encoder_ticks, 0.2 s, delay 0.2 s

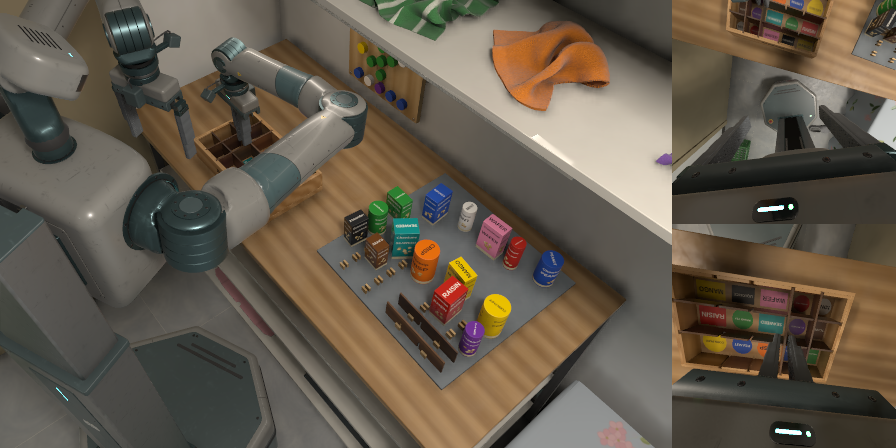R joints 81 12 -88 95 -99 90 -74, 572 34 96, 1 0 -100, 40 92 0, 14. L joints 110 11 -71 136 -60 90 -52, 284 12 339, 0 0 -100, 0 -100 0, 128. Torso joints 687. Base. Camera -333 -711 1177, 55 28 -79, 46 -89 0
2973,2185,1043,3128,921,3077,1207,14,3304,2176,1237,3598,1364,3077,1462,128,687,0,0,2048

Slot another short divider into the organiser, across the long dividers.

2973,2312,1058,3295,932,3099,1377,14,3304,2175,1237,3598,1364,3077,1462,128,687,0,0,2048
